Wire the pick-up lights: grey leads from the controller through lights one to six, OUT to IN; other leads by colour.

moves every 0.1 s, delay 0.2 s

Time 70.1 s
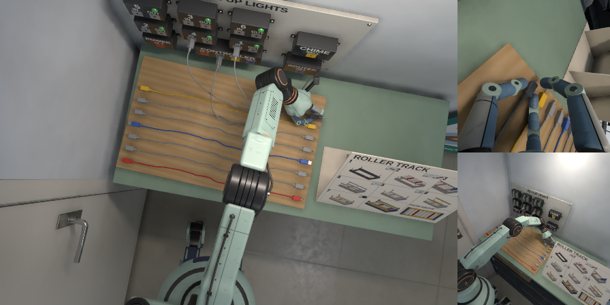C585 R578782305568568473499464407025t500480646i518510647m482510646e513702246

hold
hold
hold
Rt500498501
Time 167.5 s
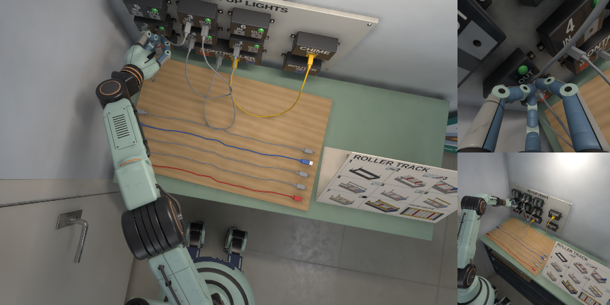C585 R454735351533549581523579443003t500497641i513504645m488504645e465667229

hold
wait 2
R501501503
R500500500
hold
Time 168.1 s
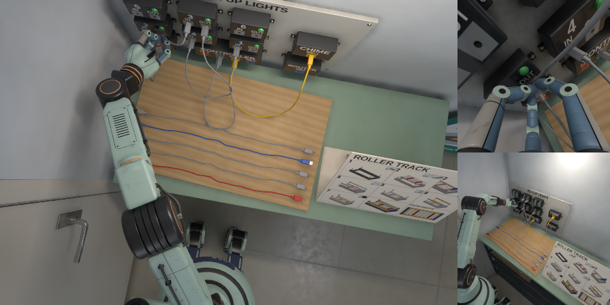C585 R454735352533549581522579443002t500498641i513504645m488503645e465668229

hold
Rt500505497i480492488m520492488
Rt500499500i485495492m514495492
Rt500490503i496502498m503502498
Rt500483505i504506501m495507501
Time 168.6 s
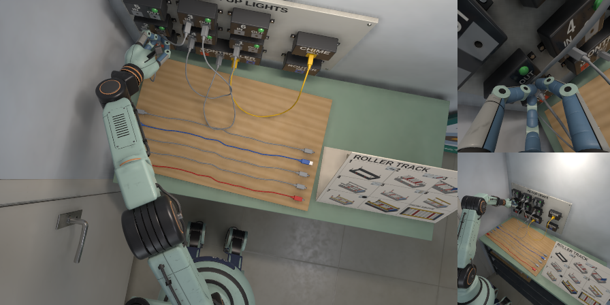C585 R454734352533549581523579443003t500497641i513504645m488503645e465667229

Rt500483505i505507501m494508501
Rt500489503i506507501m494508501
Rt500492502i503504501m496504501
Rt500492503i501501501m499501501
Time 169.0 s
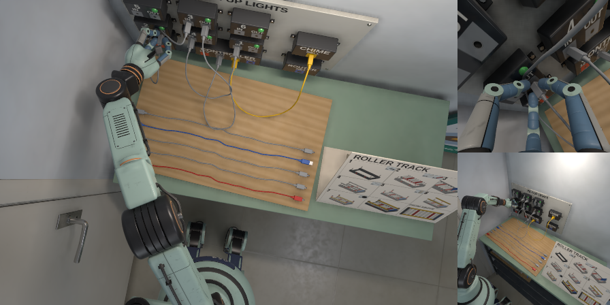C585 R454735352533549581522579443019t500484644i517509646m483509646e465667229

Rt500492503
Rt500492504m501499500
R500500501500500501500t500491504
R499501499501500501500t500490504
R499502496503500502500
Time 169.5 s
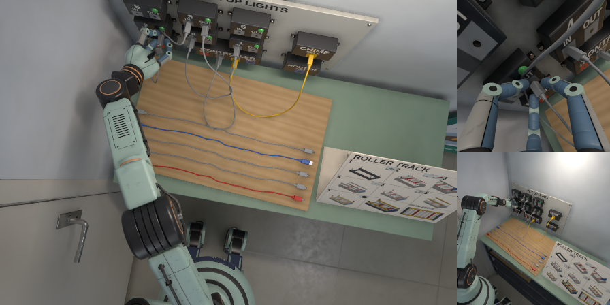C585 R454735351533549581522579443024t500482645i518511647m481511647e465667229

R499502493505501503500t500491503
R499503491506501503500t500493502
R498503491505501502500t500498501
R498503493503500502500t500504499
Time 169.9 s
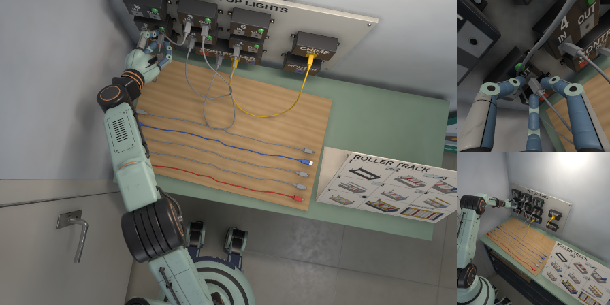C585 R453735350532547582520582446029t500475648i518511647m482511647e465666227

R499502496502500501500t500506498
hold
Rt500503499
hold
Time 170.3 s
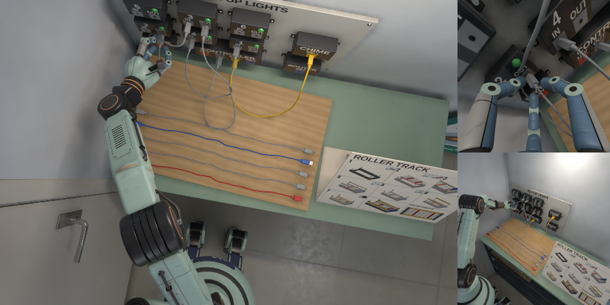C585 R453736347531542585517585451028t500477648i518511647m482511647e465664226

hold
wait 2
R501499501498499498500t500506500i495497500m504497500
R502499502497498496500
R502499501t500506500i495497500m504497500
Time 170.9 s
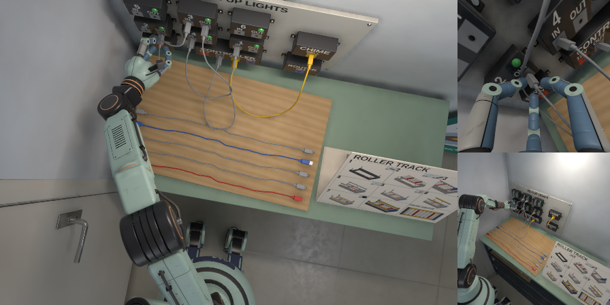C585 R453736347531542585517585451026t500479647i518511647m482511647e465664226

Rt500506500i495496500m505497500
Rt500506500i495497500m505497500
Ri495497500m505497500
Rt500502499i496498498m503498499
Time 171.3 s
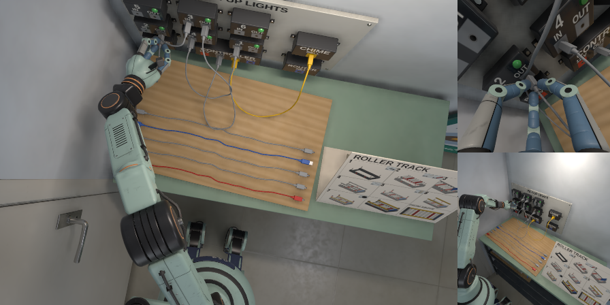C585 R453736347531544584521583449012t500487647i513507647m487508647e466664226

Rt500507496i490494494m509495495
hold
hold
Rt500506498i490494495m509495495
Rt500507497i489493494m510494494
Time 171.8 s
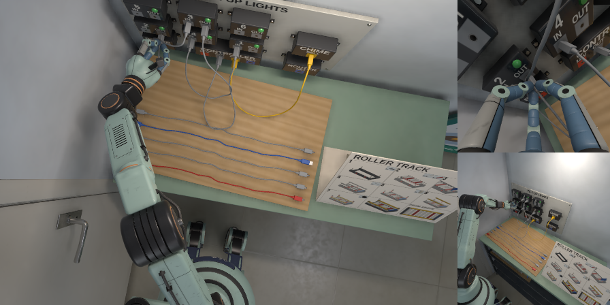C585 R453736347531544584521583449005t500491646i510506647m489506647e466664226

Rt500508497i488493494m511494494
R500498501t500508496i487492493m512493493
R500495502t500508496i487492492m513493493
Ri488492492m512493493
R500498503t500506497i488492493m511493494
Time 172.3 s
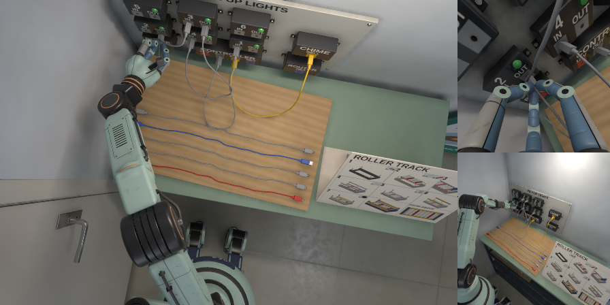C585 R453735347532544584521583449005t500493646i510506647m489507647e466664226

R501499505i489493493
R501499506m510493494
R501500507t500504498i490493494m510494495
R502500507m509494495
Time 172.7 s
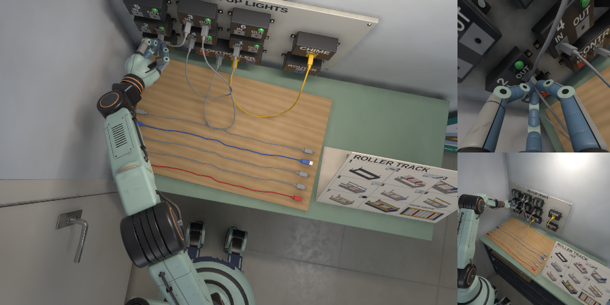C585 R453735347531544584521583449005t500494645i510507647m489507647e466664226

hold
hold
Ri491493495m508494495
hold
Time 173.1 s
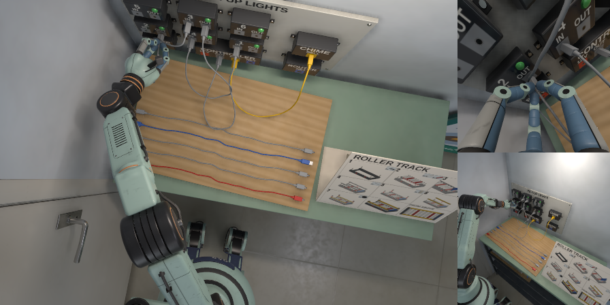C585 R453734347531544584521583449005t500494645i510508647m489508647e466664226

Rt500503499
hold
R502501507m508493496
R502501509
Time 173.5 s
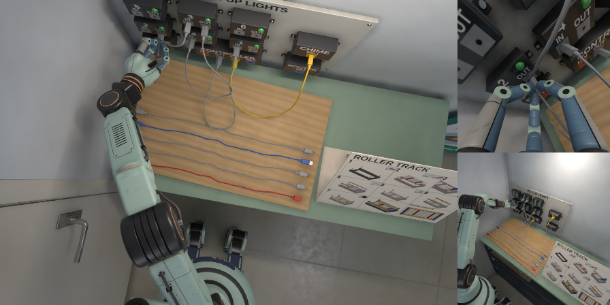C585 R453734348532544584521583449005t500494645i510508647m489508647e466664226

R502501510
R502502509
R502501508
R502501509
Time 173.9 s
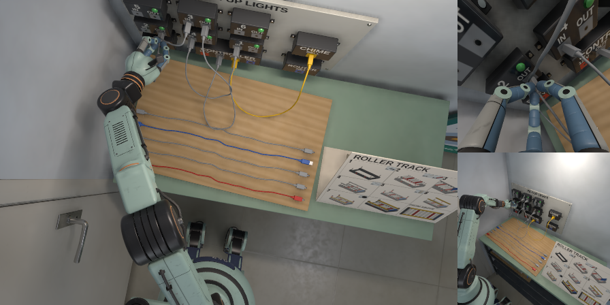C585 R453734349532544584521583448005t500494645i509508647m489508647e466665227

hold
hold
hold
hold
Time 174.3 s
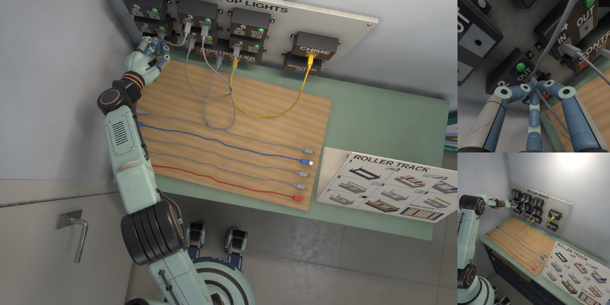C585 R453734349532544584521583448005t500495645i510509647m489509647e466665227

R501501503
R501501499
R501500499
Ri492493496m508494496
Rt500502498i493494496m508495496
Rt500502499i494495497m507496497
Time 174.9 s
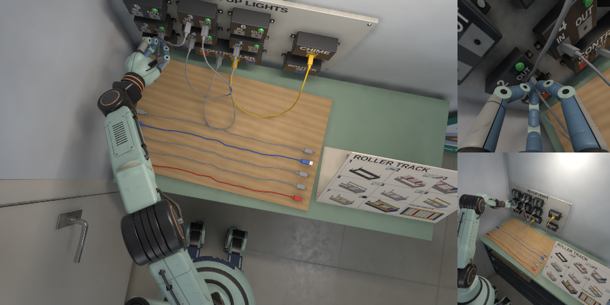C585 R453735348531544584521583449005t500494646i509507647m488507647e466664226

Rt500501499i495495497m506496497
Rt500498500i498497498m503498498
Rt500491501i504501499m498501499
R499498498t500487501i509503499m494503499
R497496494t500488501i509504500m494504499
R495494487m495503500
